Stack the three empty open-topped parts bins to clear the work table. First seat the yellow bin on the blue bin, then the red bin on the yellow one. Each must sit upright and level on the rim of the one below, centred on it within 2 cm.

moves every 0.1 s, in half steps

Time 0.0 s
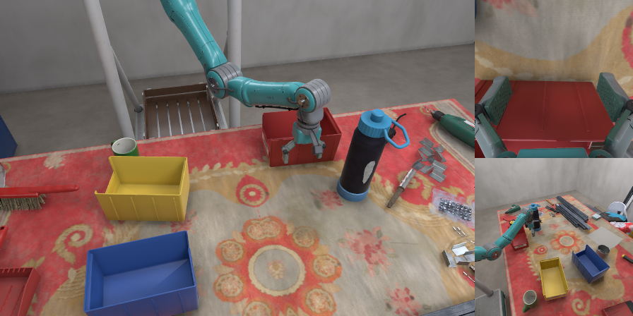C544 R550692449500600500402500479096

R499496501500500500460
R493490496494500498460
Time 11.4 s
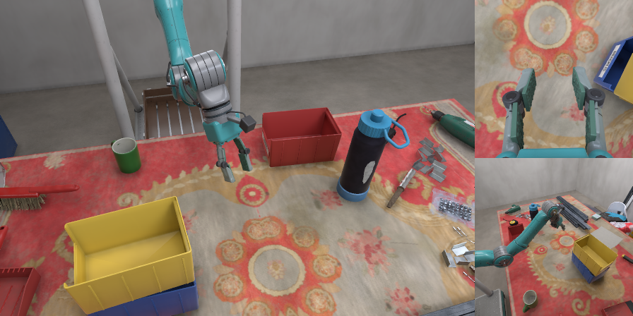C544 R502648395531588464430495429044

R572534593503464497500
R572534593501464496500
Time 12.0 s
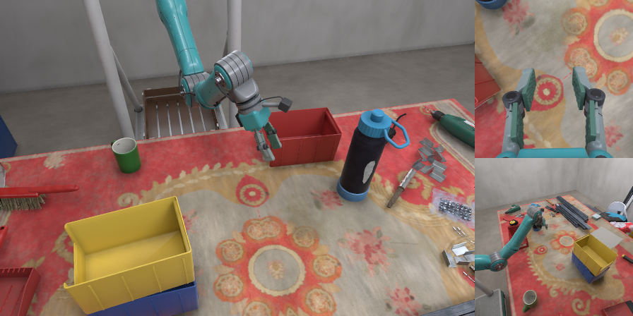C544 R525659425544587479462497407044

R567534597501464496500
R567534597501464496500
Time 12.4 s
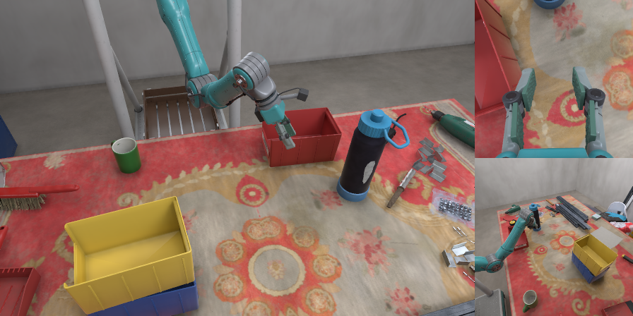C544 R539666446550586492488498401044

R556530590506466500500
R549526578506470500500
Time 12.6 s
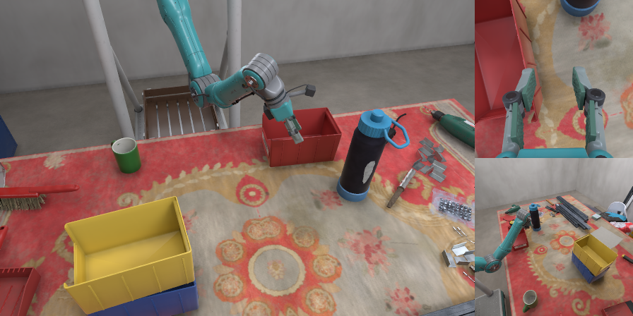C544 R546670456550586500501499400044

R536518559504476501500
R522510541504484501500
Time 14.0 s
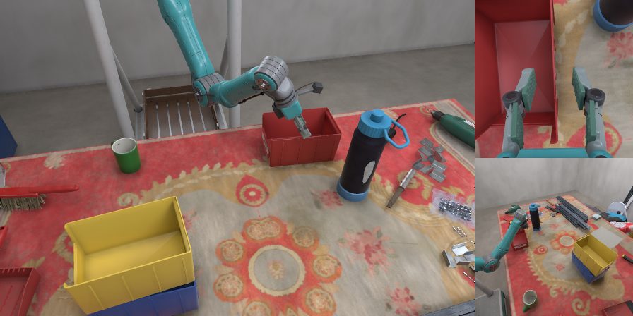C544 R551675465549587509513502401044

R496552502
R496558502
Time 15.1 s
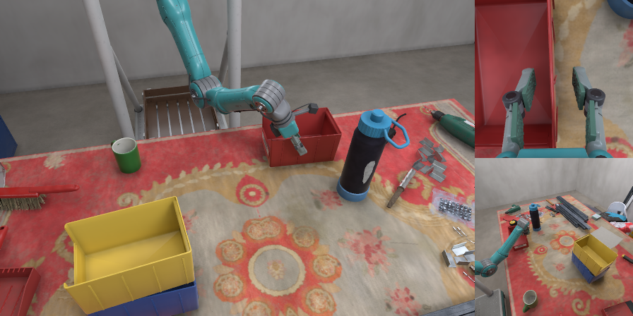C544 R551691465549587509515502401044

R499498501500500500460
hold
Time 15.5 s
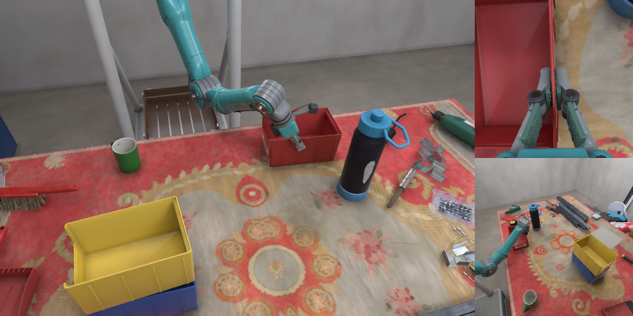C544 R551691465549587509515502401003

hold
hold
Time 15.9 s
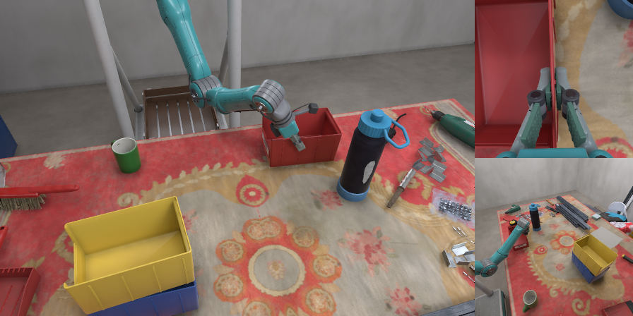C544 R551691465549587509515502401003

R496462499499502499500
R490432494500506497500
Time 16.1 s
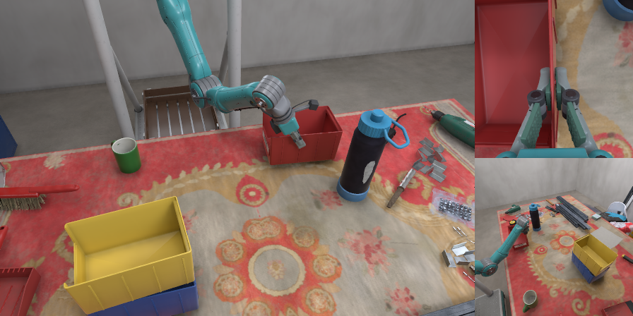C544 R550686464549587508513501401003

R473412479503514497500
R452408460505526494500
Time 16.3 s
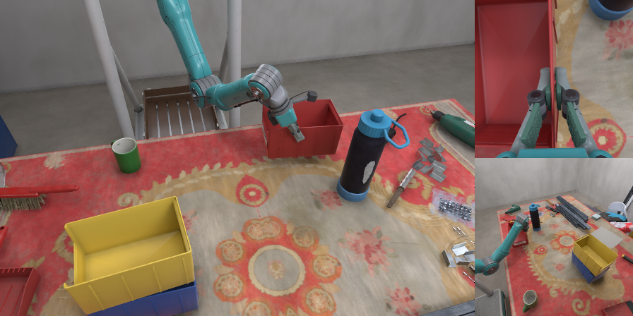C544 R547676461551586505507502400003

R437414444504538493500
R433424437502544494500
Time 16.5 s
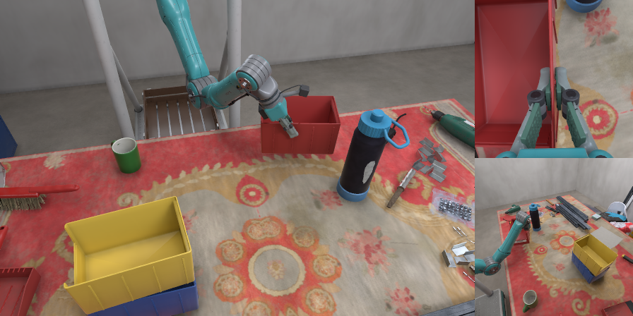C544 R540668454553585498491503400003

R434432436500546497500
R434440436500546497500
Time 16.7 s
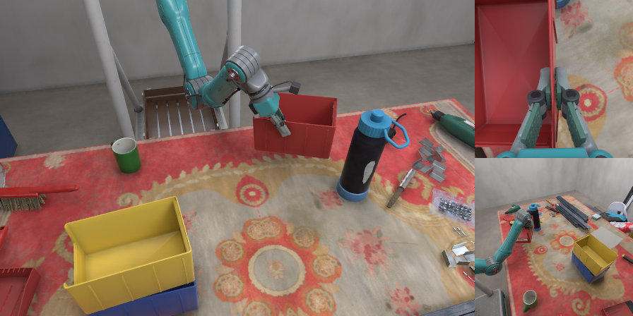C544 R533661447553584488473503404003

R435444434501548499500
R435446434500548500500
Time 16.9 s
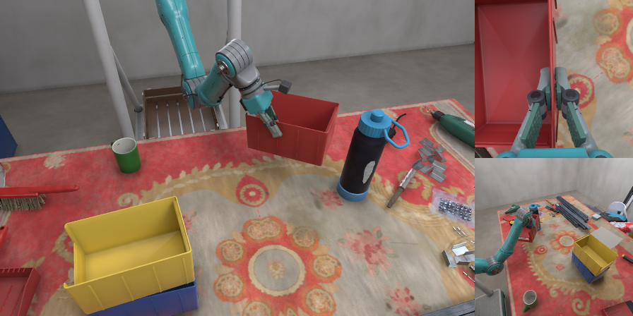C544 R526656439550584479456503410003

R435448437500546500500
R434448439501546499500
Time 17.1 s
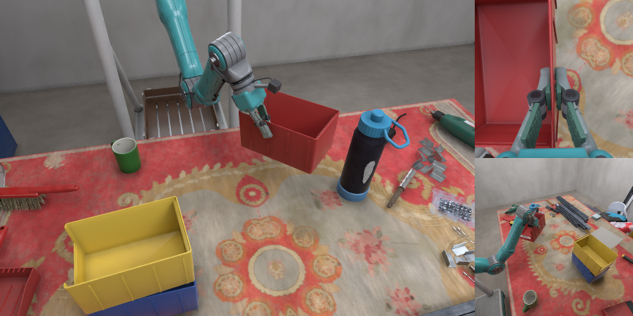C544 R519650432545584470441503419003

R436450443501546499500
R437450444499544499500
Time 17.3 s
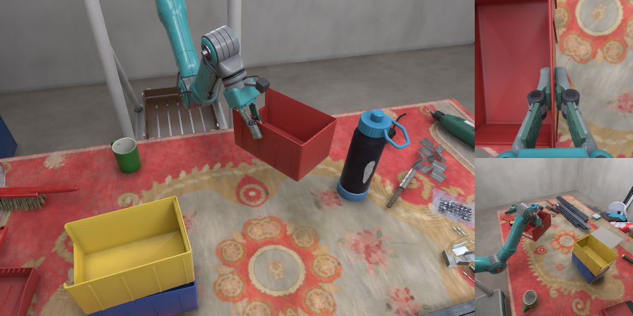C544 R512645426539584463428503431003

R437452444499544499500
R437452444501544499500
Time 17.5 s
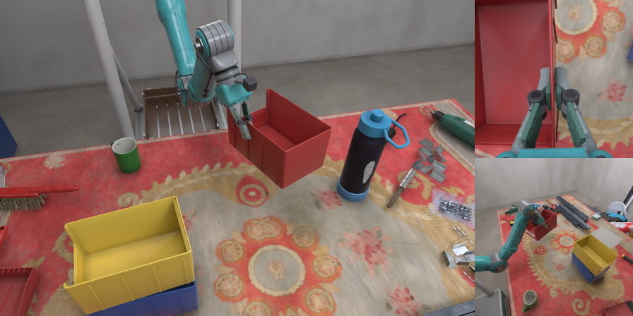C544 R505641419532584456417503445003

R439452448500542497500
R439452451499542499500
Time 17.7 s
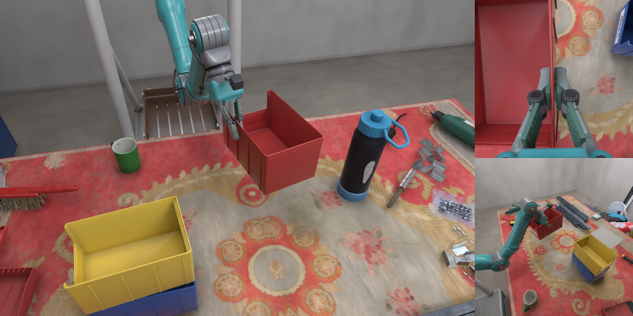C544 R498636413525584452409503459003

R439454451499544499500
R440454450497542497500
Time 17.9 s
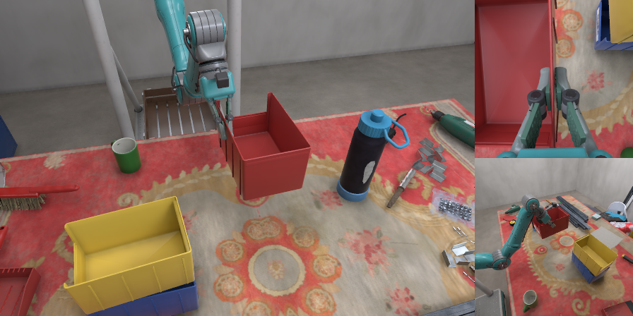C544 R493632409518584449404503471003

R441458453496542499500
R439462454496542499500
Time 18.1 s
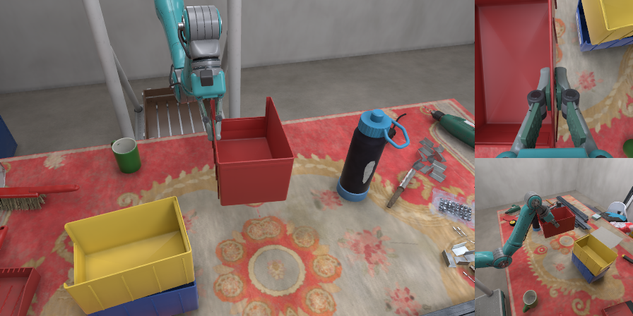C544 R485627402507583445400503491003

R441464455497544497500
R441466455498544496500
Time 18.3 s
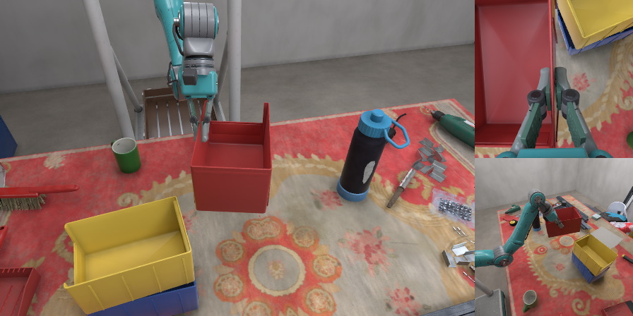C544 R479624397499583444400504508003

R442472457500546497500
R441478458501548496500
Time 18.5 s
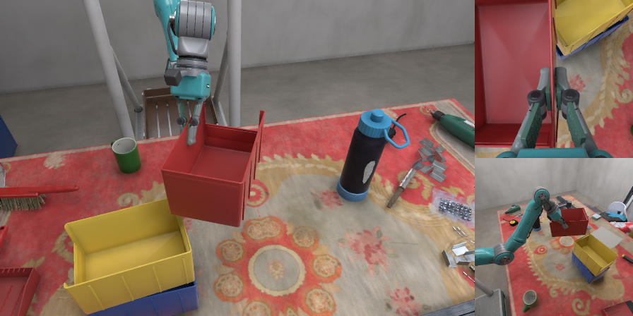C544 R474622393491583445402504521003

R441482461501550496500
R441486461501550496500
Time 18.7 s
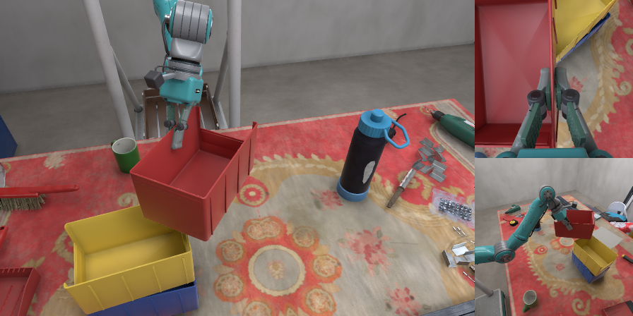C544 R467620388482584449409505540003

R442490459503550497500
R442494459503550497500
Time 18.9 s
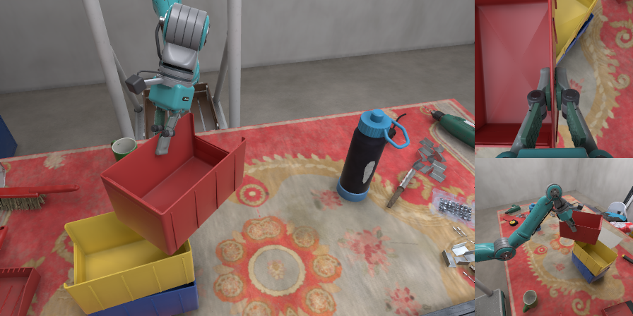C544 R461620383473585455418505557003

R442498459501552496500
R442502459501552496500
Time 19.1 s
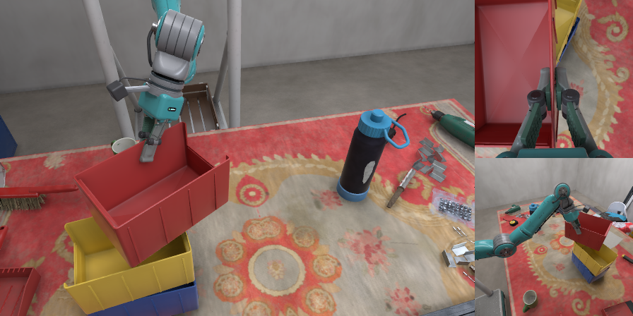C544 R453620377464586465436504577003

R447504463500546497500
R456506469499538499500
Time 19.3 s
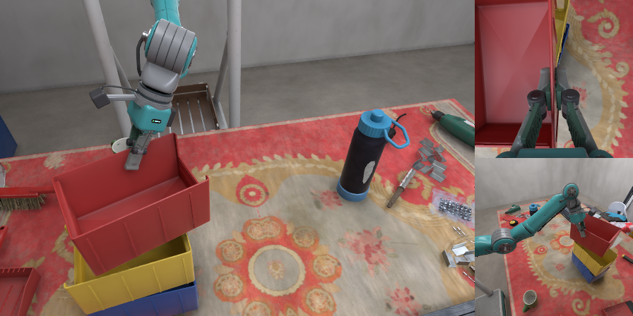C544 R447621373458587472450504586003

R469504478499526499500
R481500488499516499500
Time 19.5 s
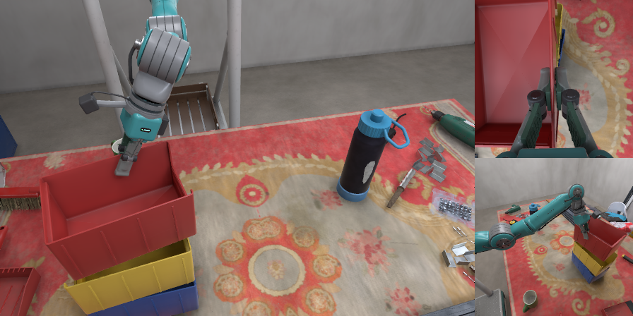C544 R444622371456587476458504591003

R491500495496508499500
hold
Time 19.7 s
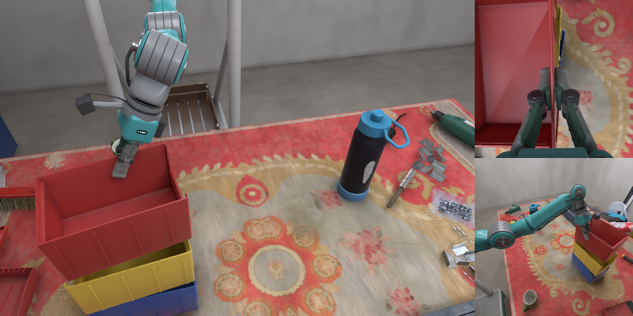C544 R443622370456587477460504592003

hold
R500494503
hold
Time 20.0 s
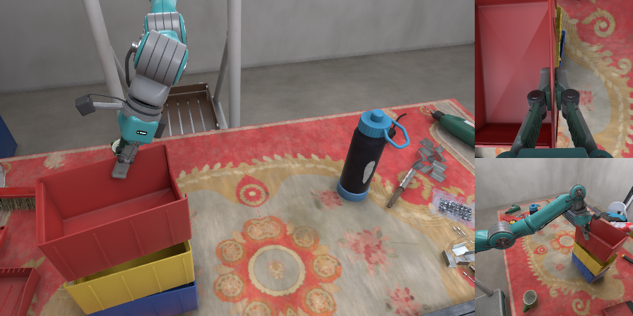C544 R443623370456587476460505592003

hold
hold
R503494503497500500500
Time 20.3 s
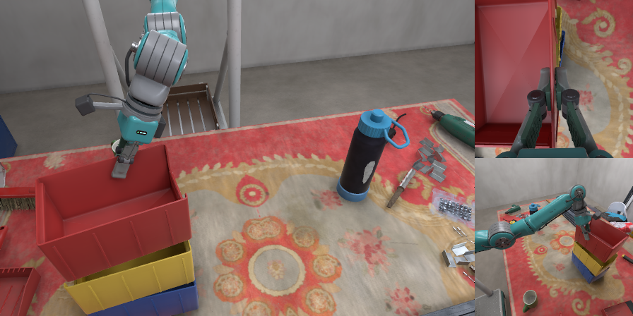C544 R443623370456587476460505592003

hold
R502496504
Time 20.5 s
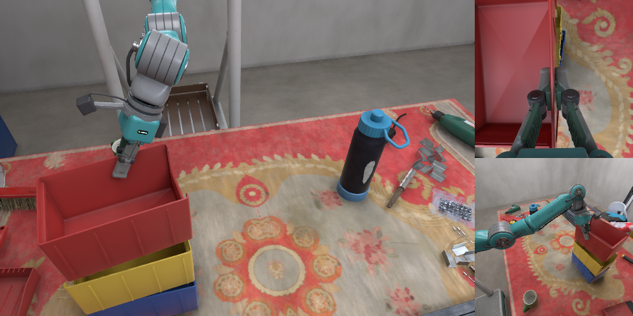C544 R443623370456587476460505592003

hold
hold
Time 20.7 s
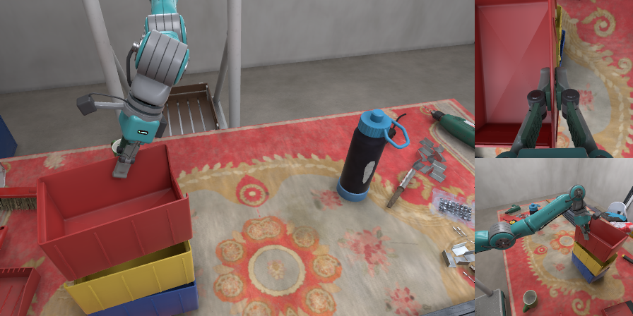C544 R443623371456587476460505592003

R497504503
R495514503499500501500
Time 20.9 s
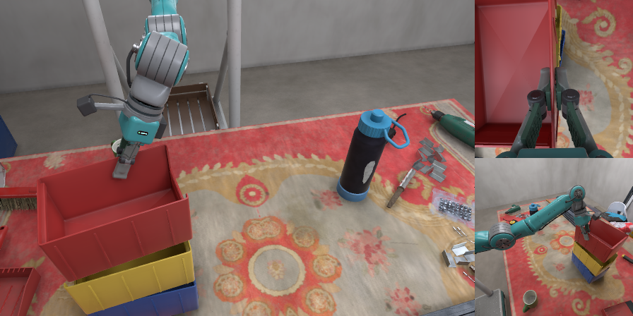C544 R443624371456587476460505592003

R496520502
R499518501
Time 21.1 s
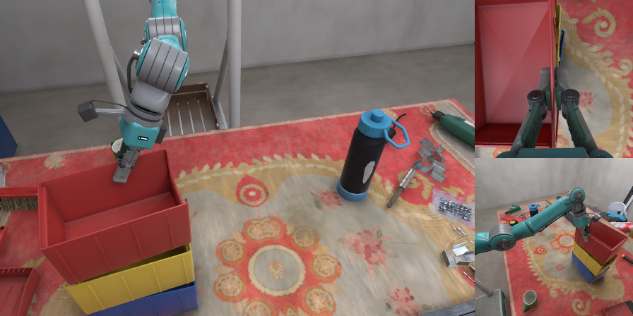C544 R443627371455586476460504592003

R499514501
R500508503
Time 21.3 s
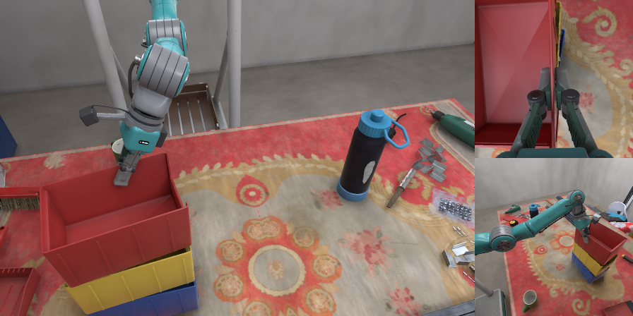C544 R443629370455586477460504592003

R500500503
hold
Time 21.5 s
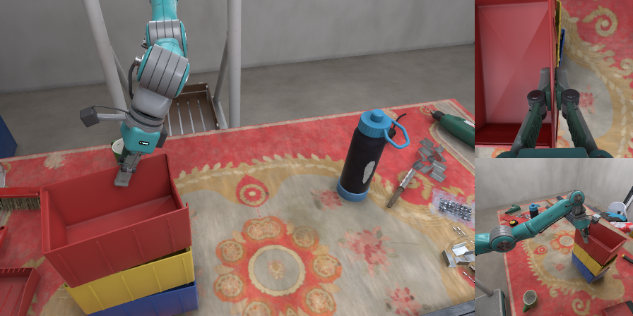C544 R443629370456586476460505592003

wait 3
R497498503
hold
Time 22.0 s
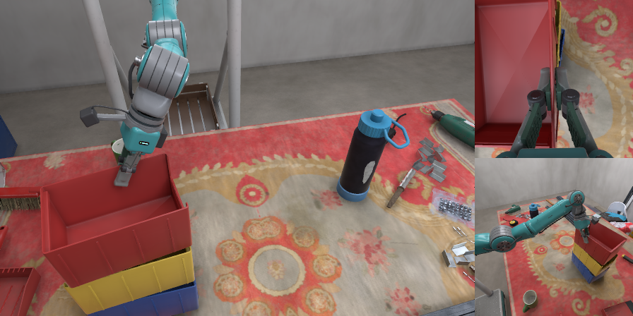C544 R443629371456586476460505592003

hold
hold
R499500501500498500538
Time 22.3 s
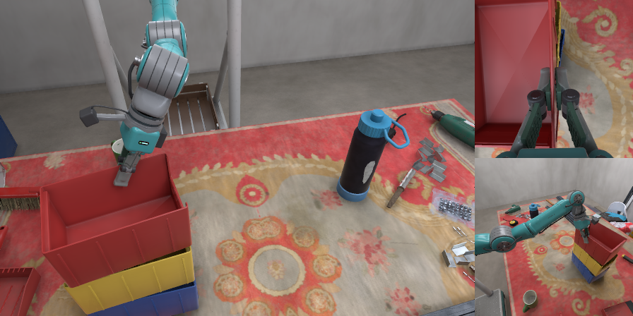C544 R442629371456586476460505592003

hold
hold
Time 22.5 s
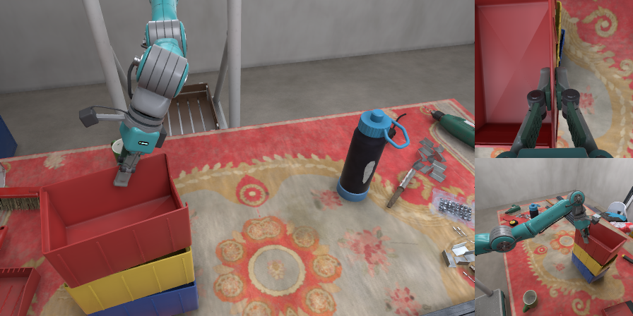C544 R442629370456586476459504591007

hold
hold
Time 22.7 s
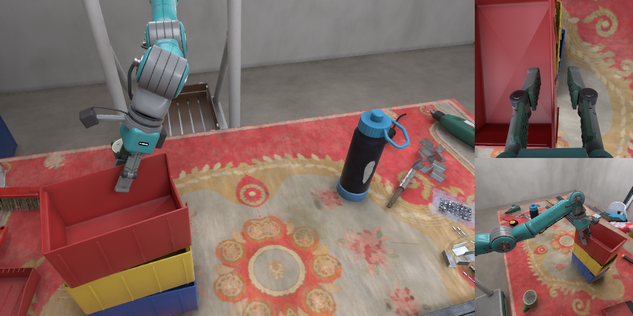C544 R442629370456586476459504591042

hold
hold
hold
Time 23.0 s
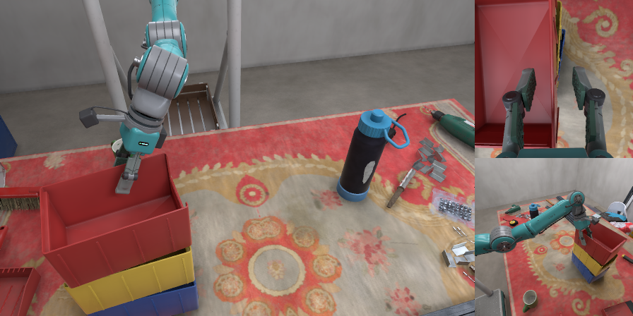C544 R442629370456586476459505591044

R499490504
R499480504
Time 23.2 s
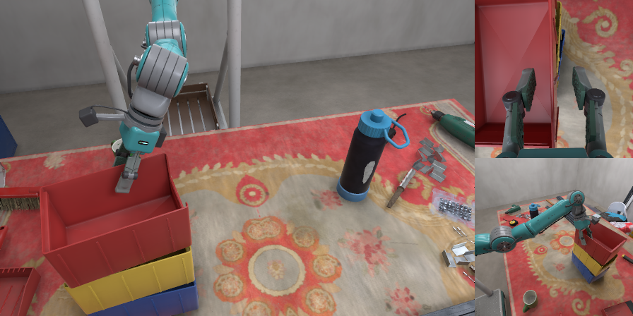C544 R442628371456586476459505591044

R500464503
R500448503
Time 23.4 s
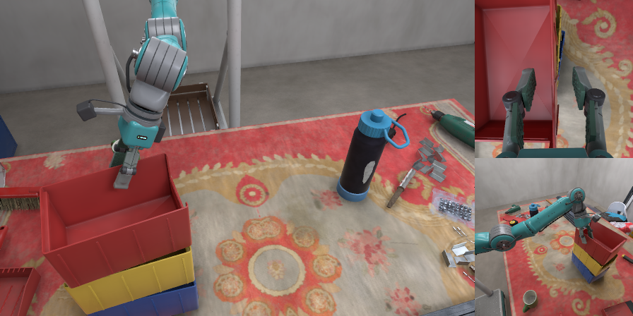C544 R442626371456586476459504591044

R499420510
R498402520
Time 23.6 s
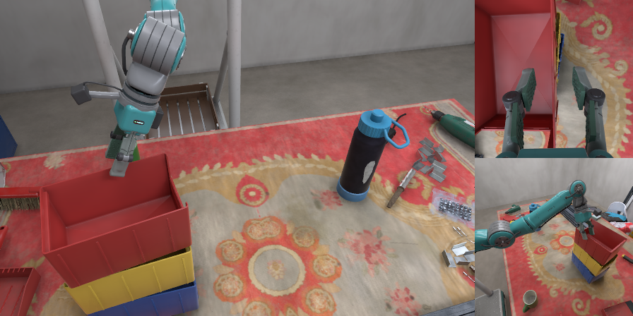C544 R442618371456586476459504591044

R498408533
R497430543
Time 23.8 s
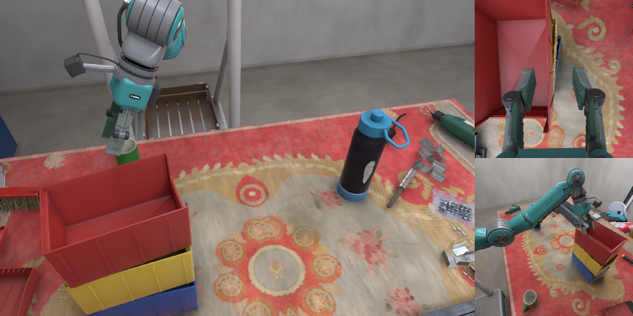C544 R442605375456586476459505591044

R498456538
R499472528499500501500
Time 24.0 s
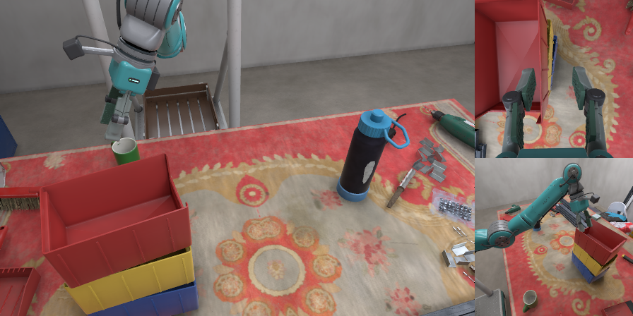C544 R442601379456586475459505591044

R500488516
hold
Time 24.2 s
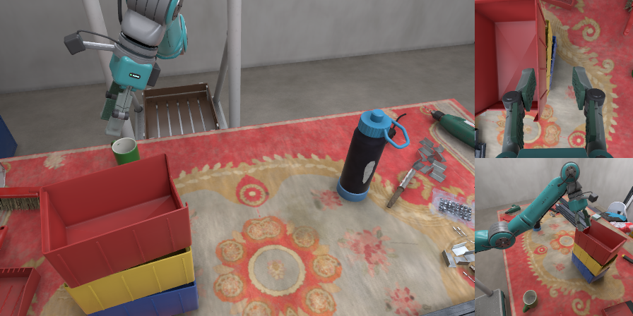C544 R442601380456586475459505591044

hold
hold
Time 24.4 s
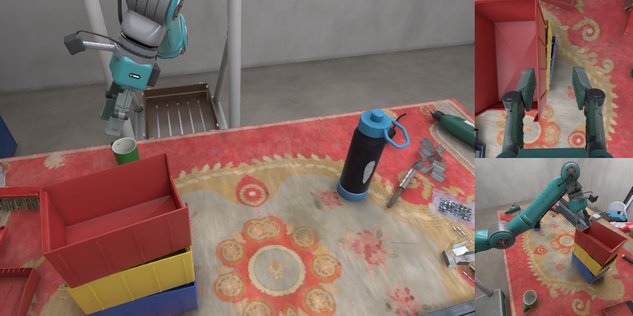C544 R442601380456586475459505591044

hold
hold
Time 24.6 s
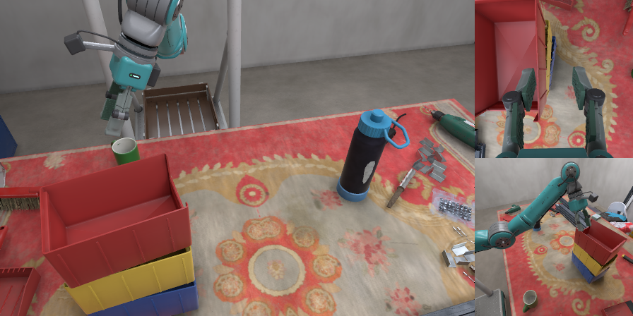C544 R442601380456586475459505591044

hold
hold
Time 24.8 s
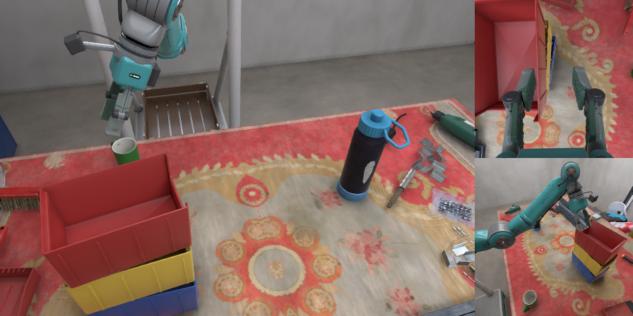C544 R442601380455586475459505591044

hold
hold
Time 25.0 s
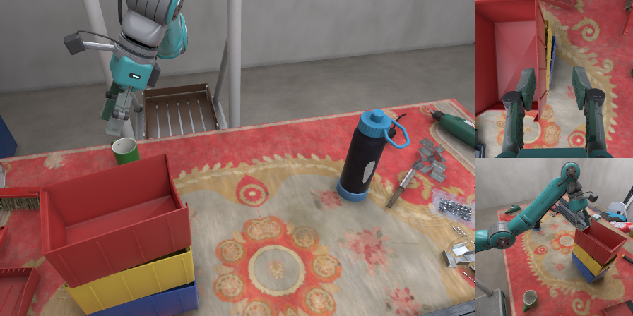C544 R442601380455586475459505591044

hold
hold
hold
hold
hold
hold
hold
hold
hold
hold
hold
hold
hold
R499496504
done
